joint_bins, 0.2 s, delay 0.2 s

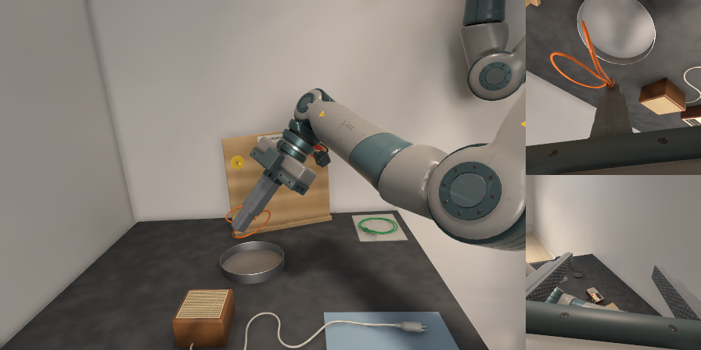R joints 46 -11 -9 134 -109 102 -6, 448 101 629, 8 98 -17, 99 -6 11, 128. L joints 25 18 -23 91 -14 -95 104, 678 382 114, 37 54 -76, -92 12 -36, 0. Torso joints 890. Camera 187 762 392, 71 -65 -28, -69 -71 -10

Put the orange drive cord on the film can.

128 128 128 128 128 128 128 255 125 127 128 123 127 135 131 0 128
